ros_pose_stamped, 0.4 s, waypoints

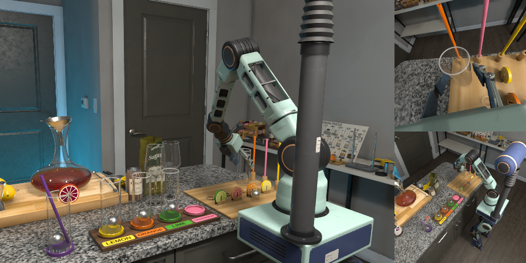R 543 -256 1029, 15 -69 -71, -98 -21 -1, 73. Base. Camera -521 728 1397, 81 -56 -16, -57 -82 2
pose: {position: {x: 0.5429, y: -0.2558, z: 1.0293}, orientation: {x: 0.718, y: -0.583, z: 0.298, w: 0.237}}
gripper: {position: 0.0732}
base: {forward: 0.0000, left: 0.0000, turn_left: 0.000}

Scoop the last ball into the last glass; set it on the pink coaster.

pose: {position: {x: 0.5434, y: -0.2601, z: 1.0253}, orientation: {x: 0.718, y: -0.582, z: 0.300, w: 0.236}}
base: {forward: -0.0001, left: 0.0000, turn_left: 0.000}
